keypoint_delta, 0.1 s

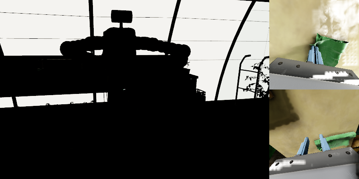R -48 353 1124, 21 98 4, -18 0 98, 36. L 164 468 1195, -11 99 -2, -97 -11 -22, 2. Base. Camera 1282, 0 23 97, 100 -1 0

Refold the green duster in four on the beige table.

R500500500 L498497500504500501495499499 B500500500
